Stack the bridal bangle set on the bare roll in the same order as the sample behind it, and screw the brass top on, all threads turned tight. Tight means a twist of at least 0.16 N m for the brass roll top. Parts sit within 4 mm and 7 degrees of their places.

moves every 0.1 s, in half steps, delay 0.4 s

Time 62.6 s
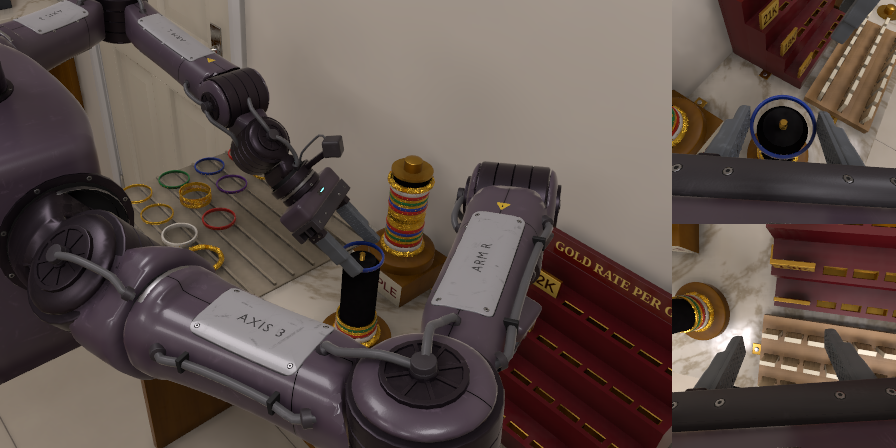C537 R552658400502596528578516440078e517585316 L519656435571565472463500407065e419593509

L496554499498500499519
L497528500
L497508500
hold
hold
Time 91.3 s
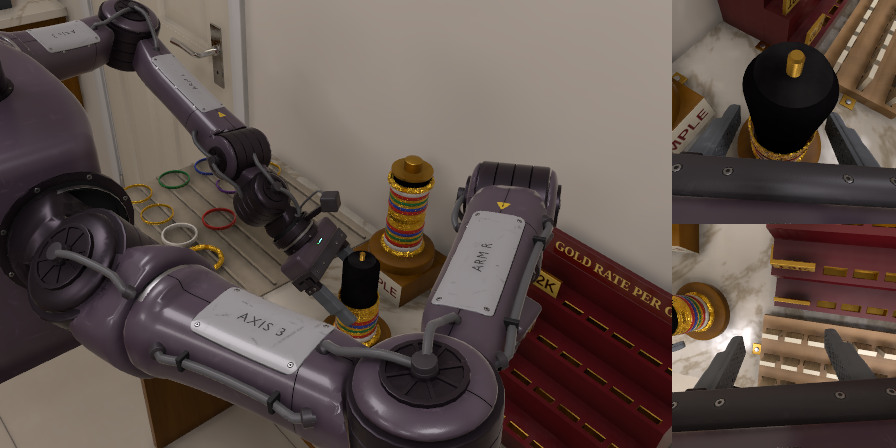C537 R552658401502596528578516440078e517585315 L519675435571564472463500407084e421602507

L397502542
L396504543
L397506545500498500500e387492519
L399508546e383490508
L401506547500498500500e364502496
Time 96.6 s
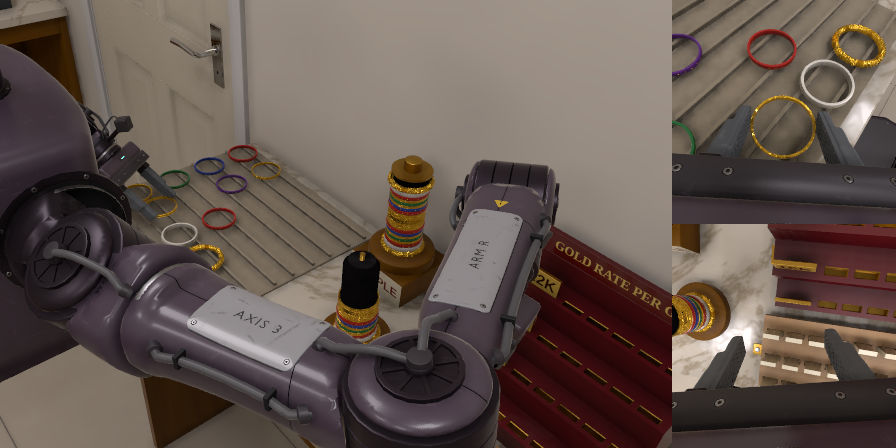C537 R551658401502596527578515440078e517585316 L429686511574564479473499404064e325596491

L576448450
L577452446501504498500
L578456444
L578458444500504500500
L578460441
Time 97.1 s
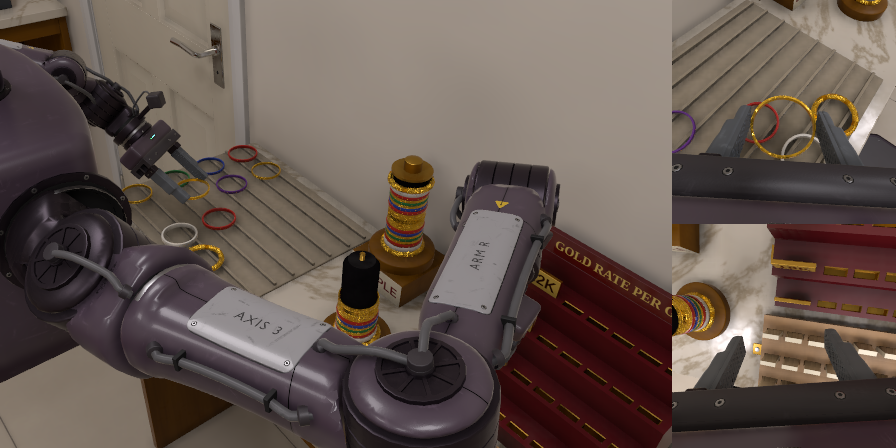C537 R552658401502596527578515440078e517585316 L449669500573564478472499404064e330597496

L576464440500504500500e585494550
Re502496504 L578466439e593488547
L578468439501504498500e602488538
L576470437e604490532
L576472435498504499500e613486524
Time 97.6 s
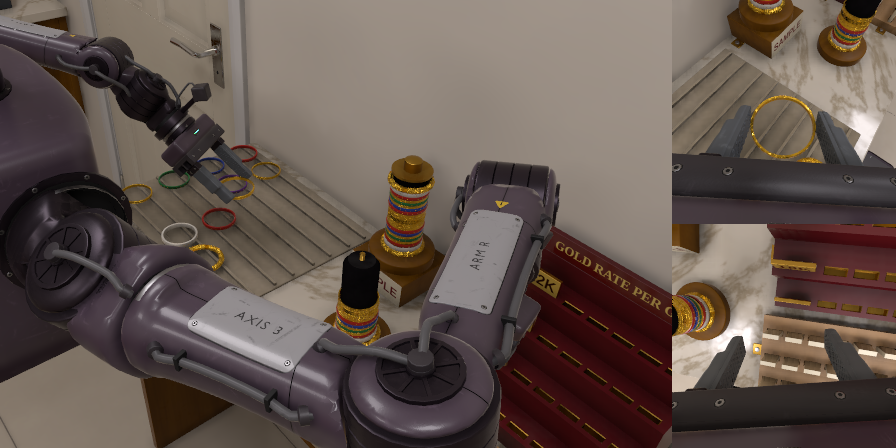C537 R552658401502596527578515440078e517584316 L472658484572565476468500405064e348597510

L574474433
L574476433500502500500
L574476431501504498500
L571480428
L567484426e607490479
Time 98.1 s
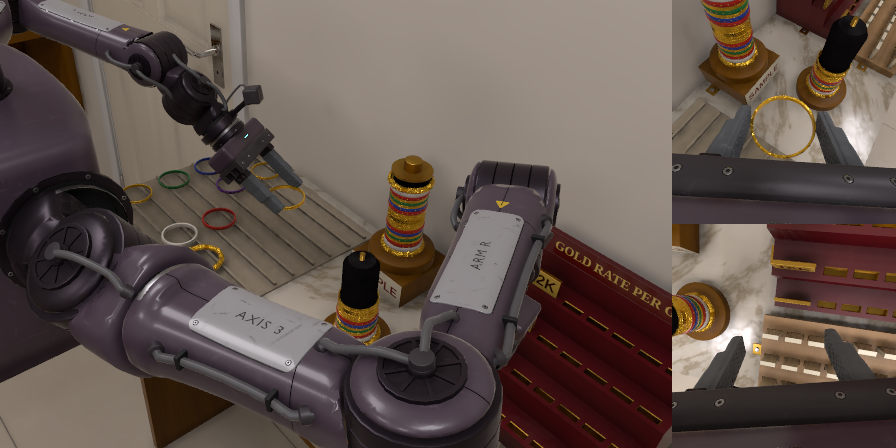C537 R552658401502596527578515440078e517584316 L494651466572564473465499406064e377593518

L561490421500502500500e603490471
L553496422e595492465
L533502434e572502469
L514506453
L501504476
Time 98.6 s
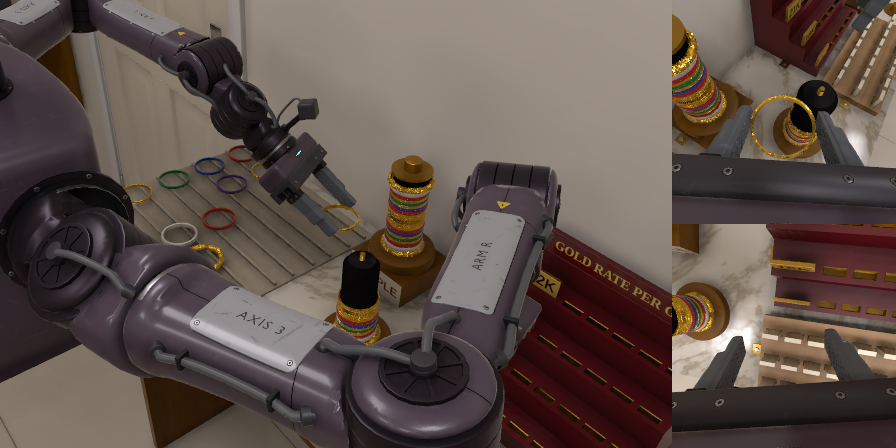C537 R552658401502596527578515440078e517584315 L514646446571564472463500407064e407590514

hold
hold
L497500500
hold
hold
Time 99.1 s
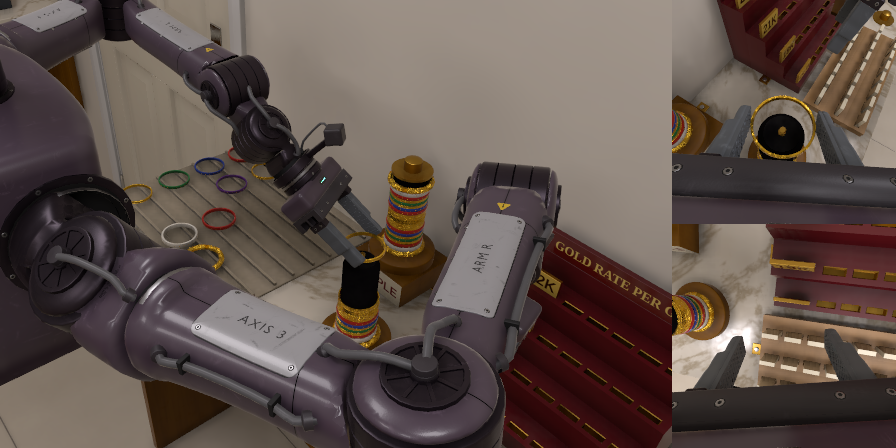C537 R552658401502596528578515440078e517585316 L519647435571564472463500407064e418591509

L496498502
hold
hold
L496498499
hold
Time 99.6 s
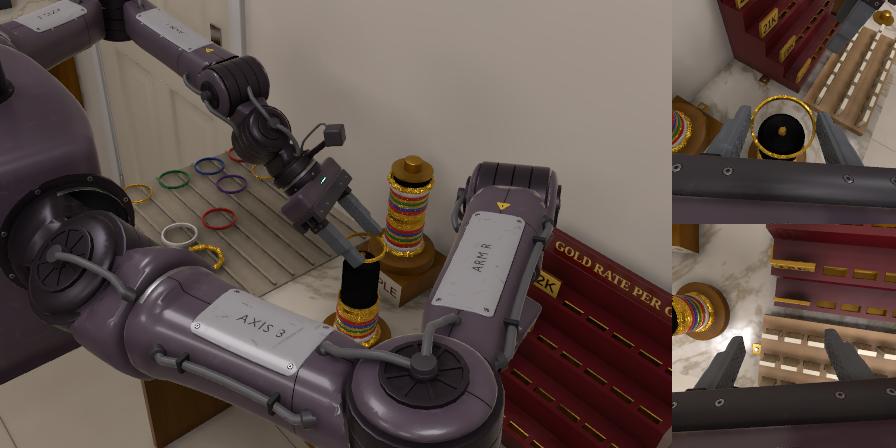C537 R552658400502596528578516440078e517585315 L519648435571564472463500407064e418591509

hold
L497510500
L497526500
L497540500
L497550500
L496564499
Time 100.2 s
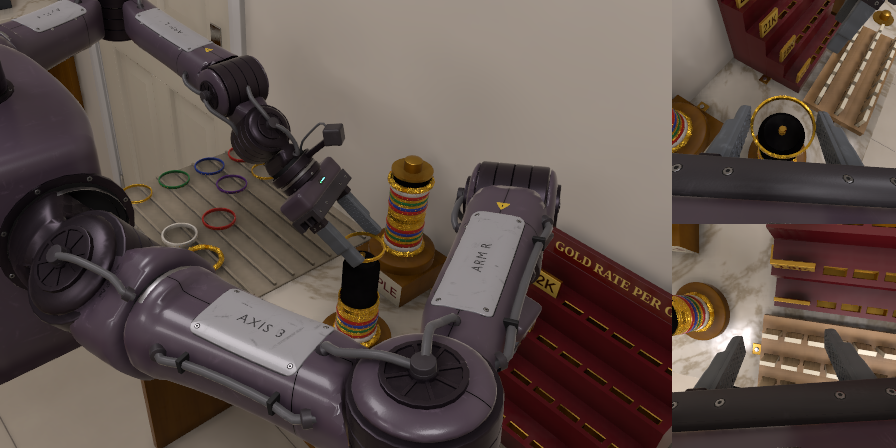C537 R552658400502596528578516440078e517585315 L519649435571564472463500407064e418591509

L496570499
L496556502
L496536502500500500521
L497518500
hold
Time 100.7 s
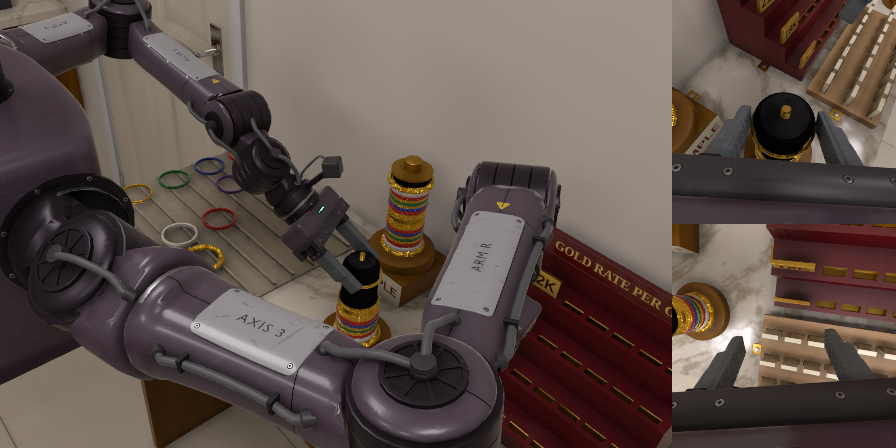C537 R552658401502596528578516440078e517585315 L519664435571564471463500407064e419600509

hold
hold
hold
hold
hold
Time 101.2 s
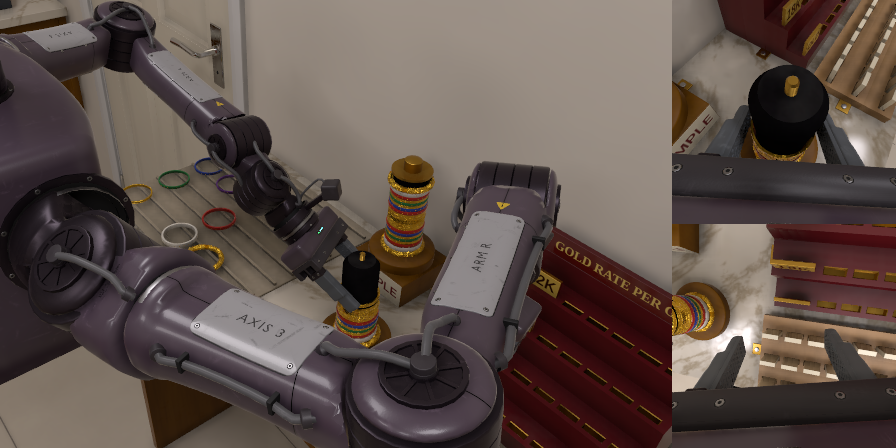C537 R552658400502596528578516440078e517585315 L519670435571565472463500407079e419603508

hold
L477498507e485494509
L455500519e465492519
L441502543e440494529
L434504565500500500497e419494533
L441504583e407494532
L449508592e413490521
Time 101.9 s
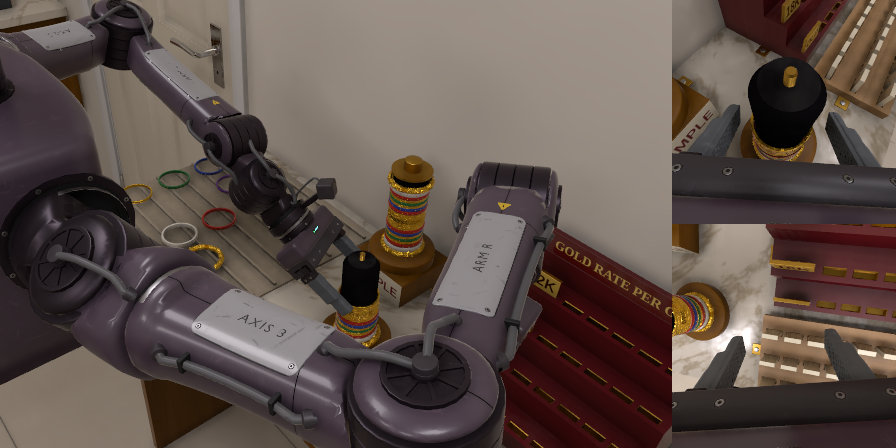C537 R552658400502596528578516440078e517584316 L515670437571565472463500407085e415602510

L457510595e414492517
L459508595500498500500e420494509
L460510598e426494504
L460510601500498500500e432492500
L460510601500496500500e437496497
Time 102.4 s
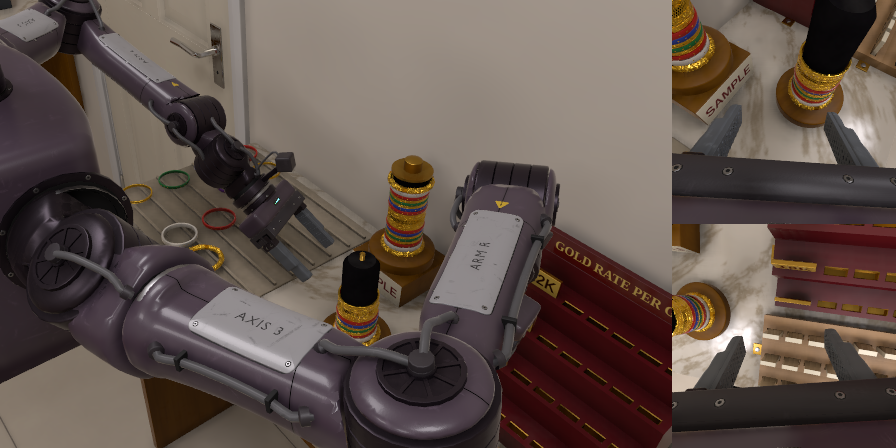C537 R552658401502596528578516440078e517585316 L500672460571565472463500407082e390600518

L460508598e444494494
L461510596500496500500e456494494
L464510599
L464510599500496500500
L461510599500496500500
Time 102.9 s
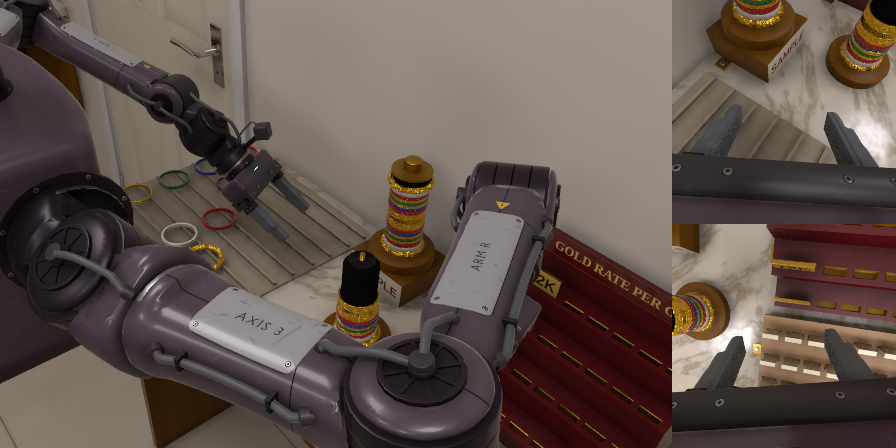C537 R552658401502596528578516440078e517585315 L489674487572565473465500406082e371598517

L461510599500496500500
L463510597500496500500
L463510597501496498500
L463510597501496498500
L463510597500496500500
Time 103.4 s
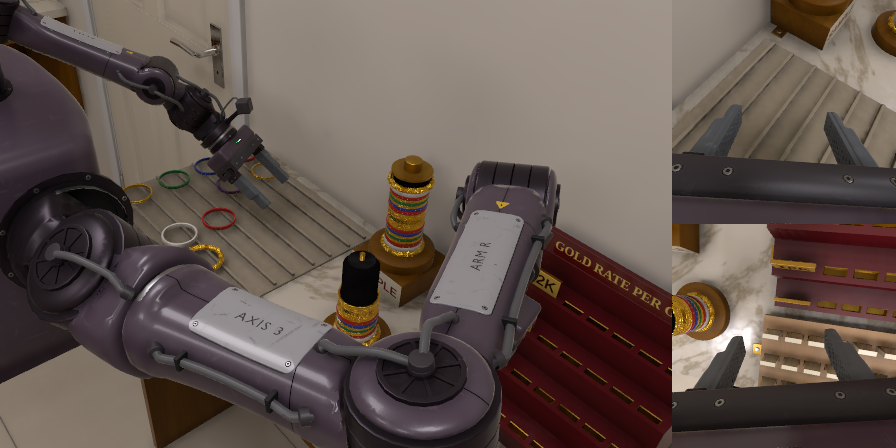C537 R552658401502596528578515440078e517585315 L479677515573564476469500405082e362598515

L463510597e522498504
L463510597502498501500
L461510596
L461514593500498500500
L462510589
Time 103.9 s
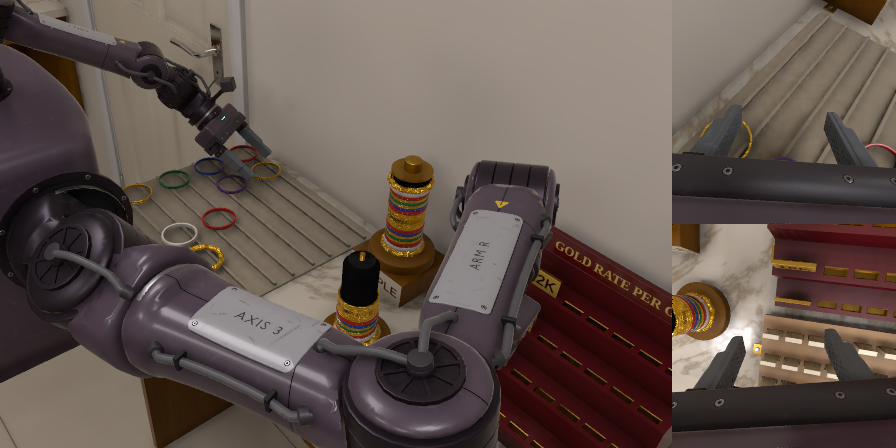C537 R551658401502596528578515440078e517585315 L469681542574564478472500404082e362598515

L469508570
L478506548
L489502524
L495498506
hold
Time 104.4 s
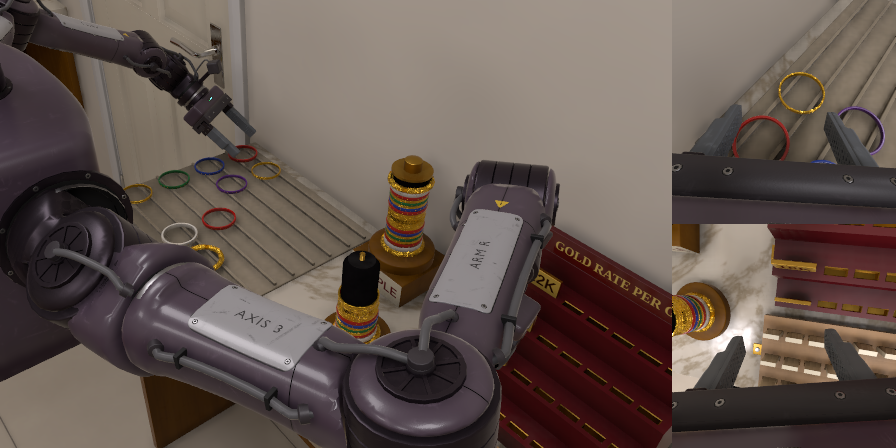C537 R551658401502596527578515440078e517585315 L459684567574564479472500404082e371602517

hold
hold
hold
hold
L501496496
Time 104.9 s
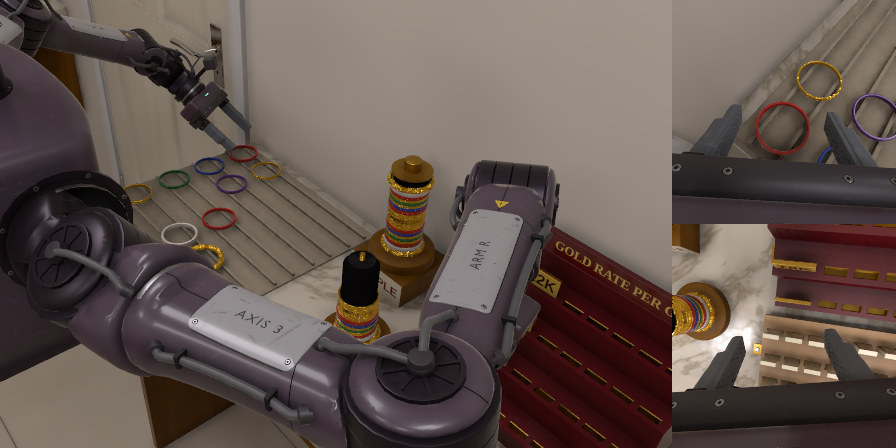C537 R551658401502596527578515440078e517585315 L457684570574564479473500404082e373603517

hold
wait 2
L505516496
L511534496
L509538495
L505532496500500500482
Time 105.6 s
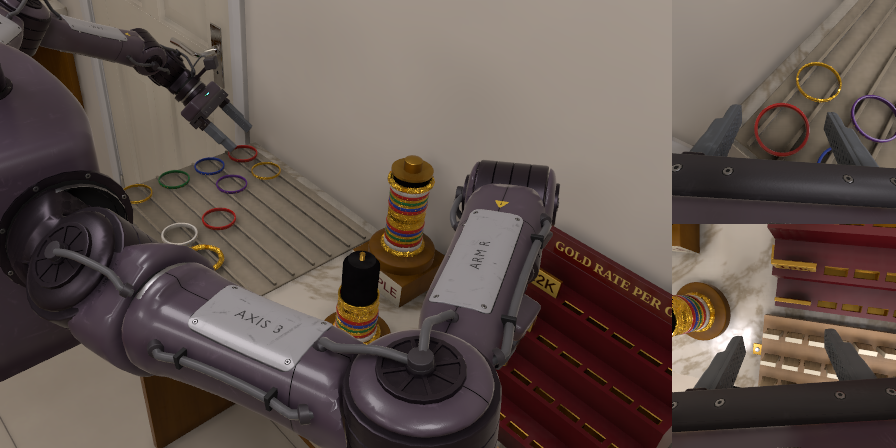C537 R551658401502596527578515440078e517585315 L458684570574564479473500404082e373603517

L501520496
L498508496
hold
hold
hold
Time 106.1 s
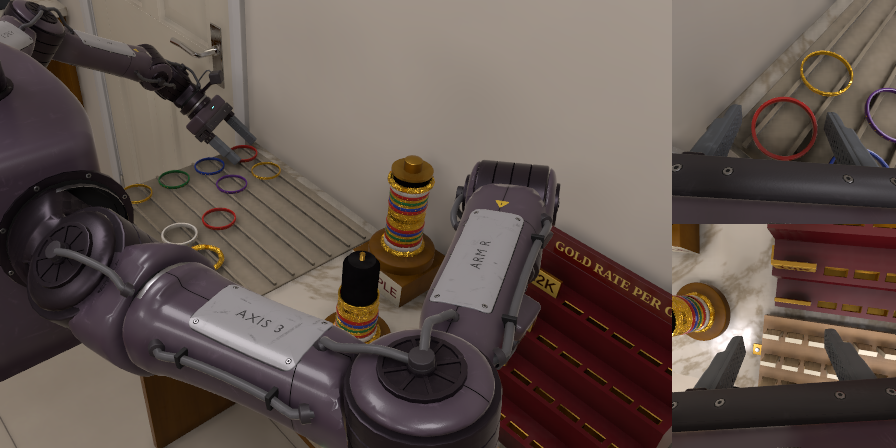C537 R552658401502596527578515440078e517585315 L460693569574564479472500404082e378609517

hold
hold
L498498499500500500496
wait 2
L506478489
L514458478
L527444455
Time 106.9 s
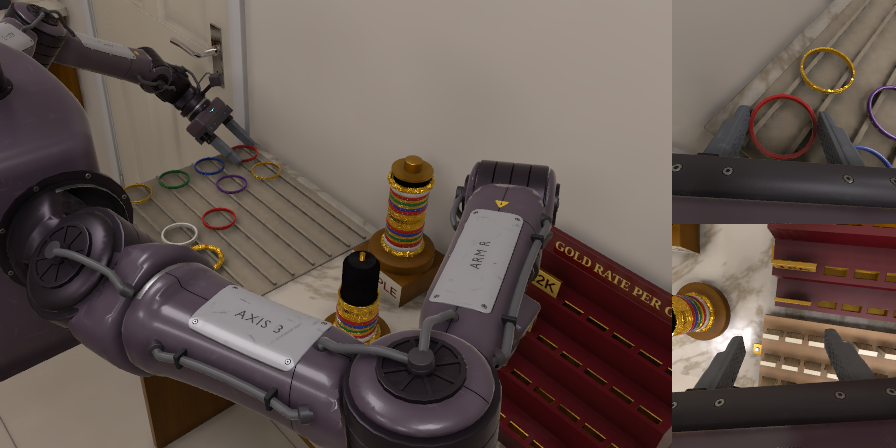C537 R551658401502596527578515440078e517585315 L460693570574564479473500404066e378609517

L538440431
L544442417
L544446410
L544452407500502500500
L544456407
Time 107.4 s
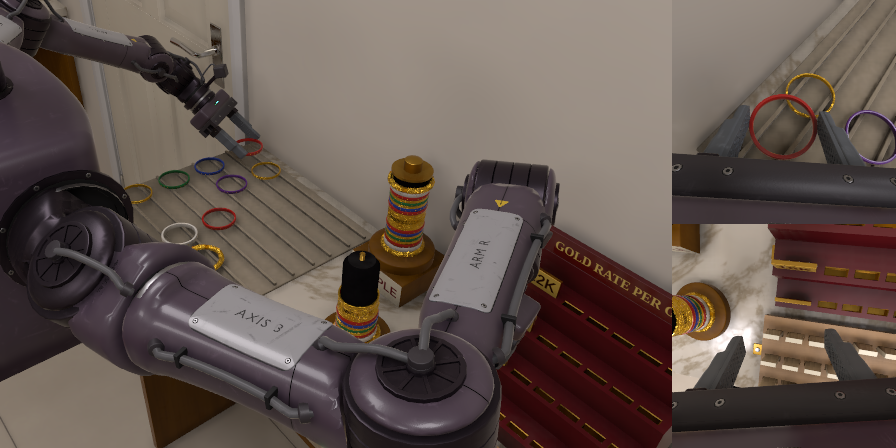C537 R551658401502596527578515440078e517585315 L466683561574564479473500404066e371601517

L544458407500504500500
L543458405e503486500
L542462403e509486502
L543464402498504499500e518492503
L543466402e528492504
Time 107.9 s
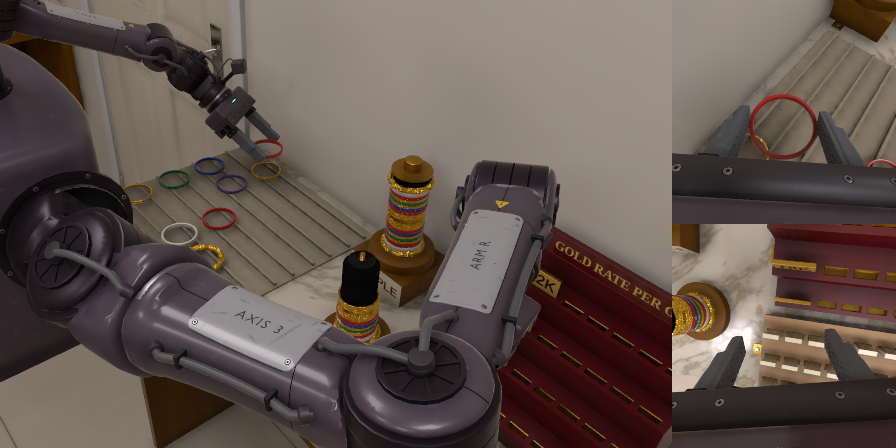C537 R551658401502596527578515440078e517584315 L479670536573564478471500404066e364596516

L542466403500504500500
L542466403500504500500
L540468402500504500500
L540470402500504500500
L540470402501504498500
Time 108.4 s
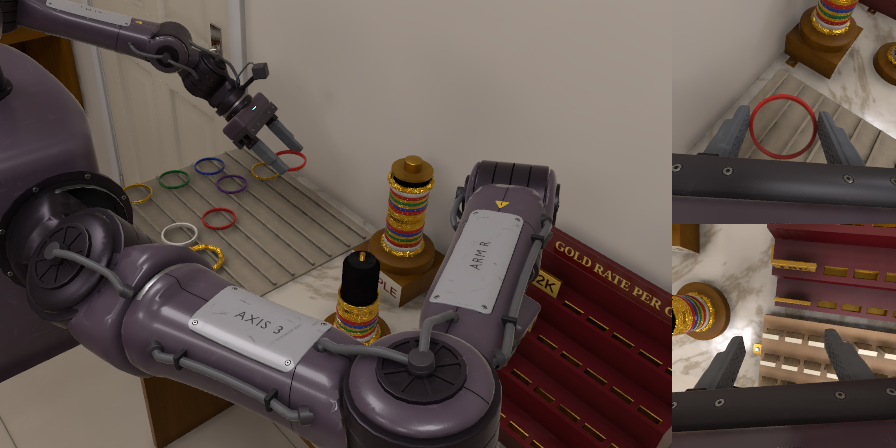C537 R552658401502596527578515440078e517585316 L491660509573564476469500405066e368592517

L540474399501504498500e567486501
L540476399498504499500e568482500
L539474401
L537476400500502500500
L535478398
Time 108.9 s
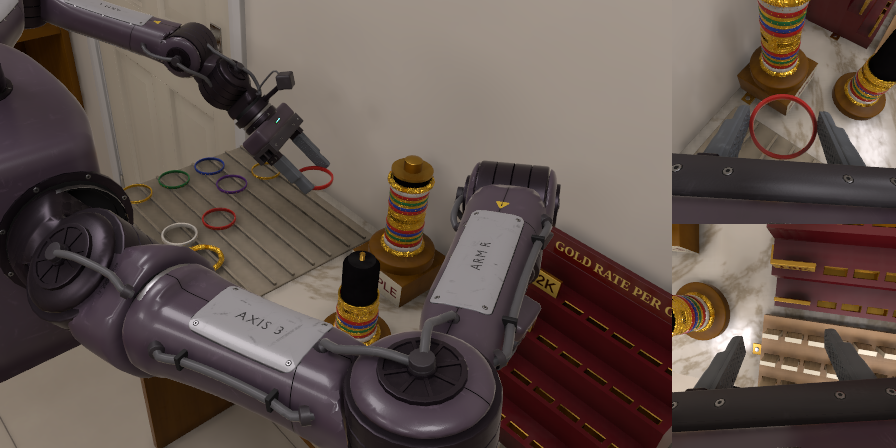C537 R552658401502596527578515440078e517585315 L503653482572564474465500406066e381590518

L534482397500502500500
L531488398
L527492402e583490468
L518500421
L507504445
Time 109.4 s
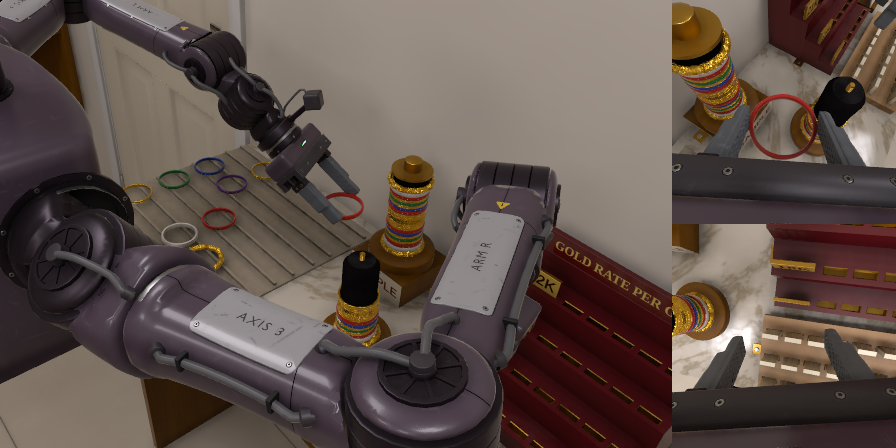C537 R552658401502596527578515440078e517585315 L514647454571564472463500407066e403587515

L499504472
hold
hold
hold
hold
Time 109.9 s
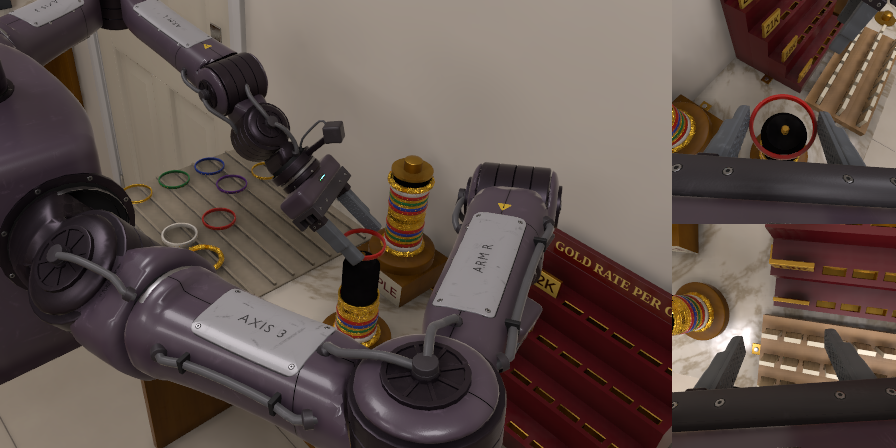C537 R552658400502596528578516440078e517584316 L519647435571564472463500407066e418586508

hold
hold
L496498502
hold
hold
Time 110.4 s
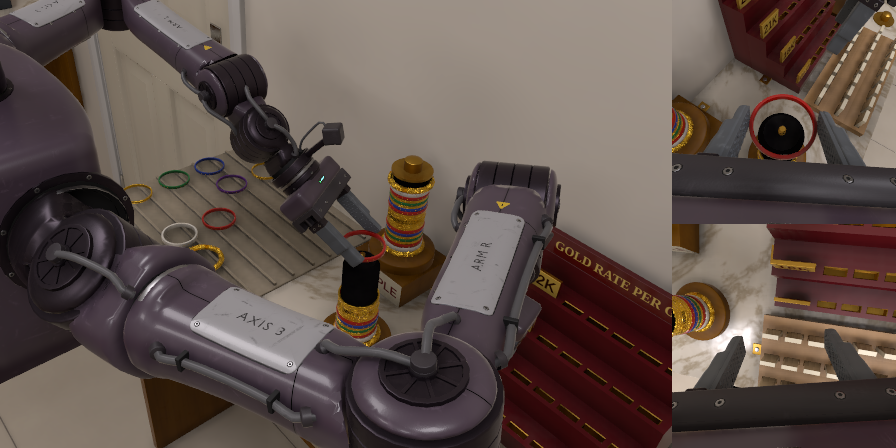C537 R552658401502596528578516440078e517585316 L519647435571564472463500407066e418586508

hold
L497512500
L497526500
L497538500
L497548500
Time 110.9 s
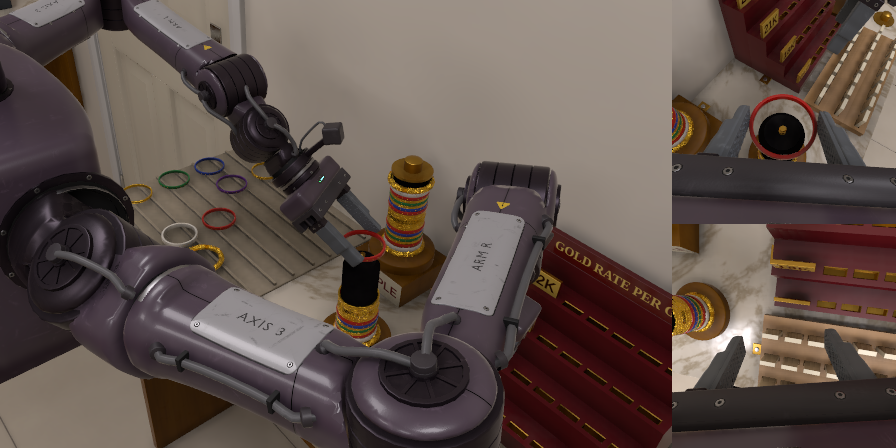C537 R552658401502596528578516440078e517585315 L519647435571564472463500407066e418586508

L496560502
L496566499
L496552499
L497534500500500500518
L497518500
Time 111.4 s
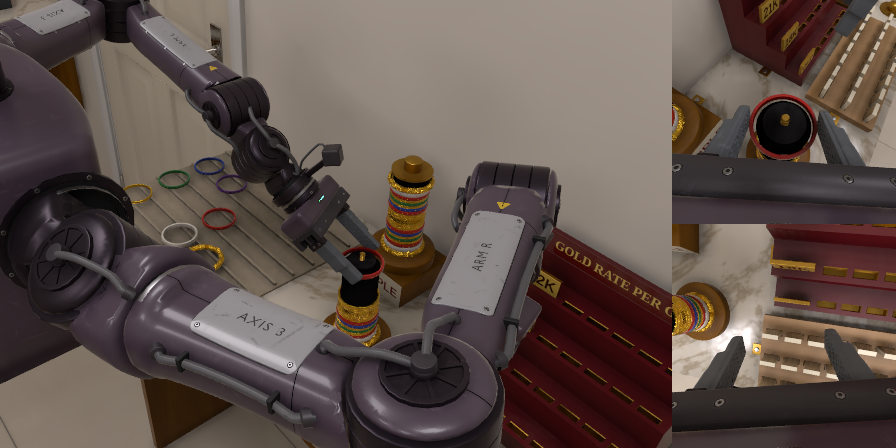C537 R552658401502596528578516440078e517584316 L519659435571564472463500407066e419593508

L497506500
hold
hold
hold
hold
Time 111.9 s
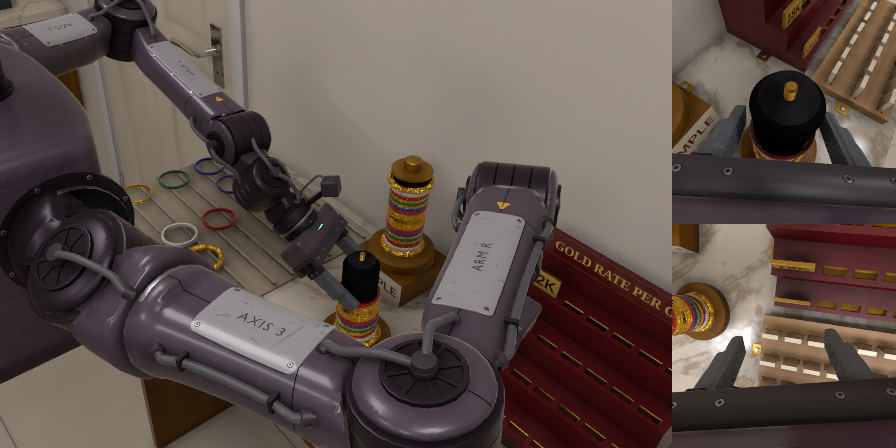C537 R552658401502596528578516440078e517585315 L519668435571564472463500407084e420598508

L475498509e485492509
L451498521
L434500543
L425504564500502500497
L429508582
L437510588500500500500e402494525
L442512592500498500500e404494517
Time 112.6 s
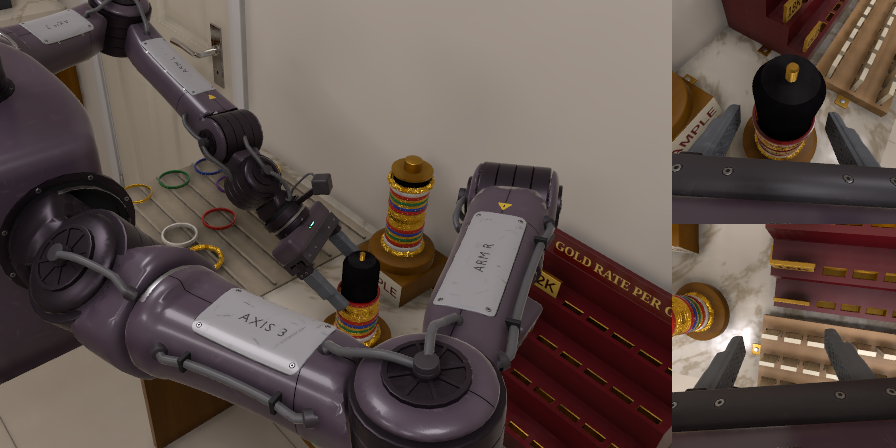C537 R552658400502596528578516440078e517584316 L513668439571564472463500407084e412597512

L443512593e403498508
L444512596500498500500e408498502
L444512596500496500500e414496494
L444512596500496500500e422498490
L444512596500496500500
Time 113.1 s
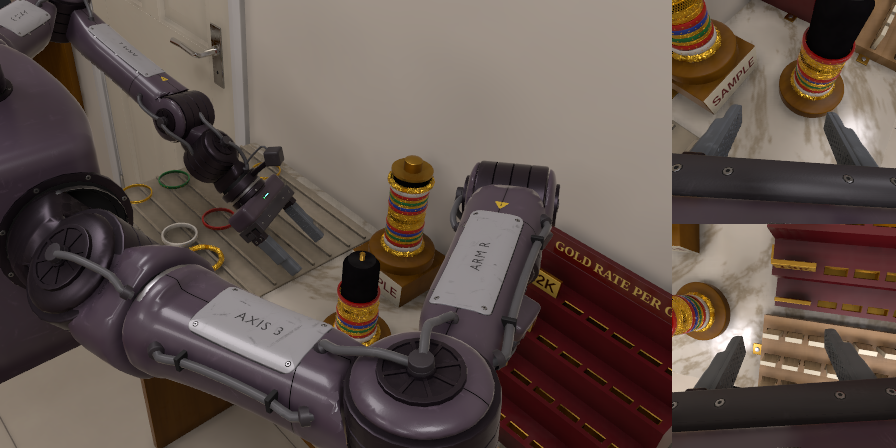C537 R552658401502596528578516440078e517585315 L495671462571564472464500407081e383595518

L445512597500496500500
L445512597500496500500
L447512595500496500500
L447512595500496500500
L447512595500496500500
